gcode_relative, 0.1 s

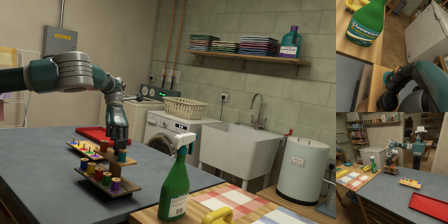R 566 -286 161, 0 0 -100, -36 -93 0, 37, tips 15 21 124, 23 73 125, 7 73 125, -10 41 66, -21 40 59. Base. Camera -45 -1072 454, 72 68 -15, 69 -71 15

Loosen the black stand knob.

G91 G1 X0.5 Y-0.3 Z0.2 A0.0 B0.0 C1.5 S29.9
M100 (thumb) 0.0 4.6 0.0
M100 (index) 0.0 -4.0 0.0
M100 (middle) 0.0 -5.4 0.0
